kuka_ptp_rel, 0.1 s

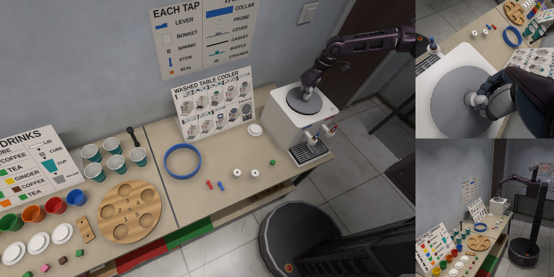R joints 104 17 -124 72 126 -57 -51, 541 -46 296, 0 -37 -93, -2 93 -37, 13, tips 12 25 104, 20 51 105, 5 52 105, -8 34 52, -18 33 47. Torso joints 782. Base. Camera 108 670 988, 47 -24 -85, -42 -91 2

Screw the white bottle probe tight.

PTP_REL {A1 0.77, A2 0.72, A3 -0.54, A4 2.33, A5 -4.42, A6 2.41, A7 14.61}
GRIP(0.4)
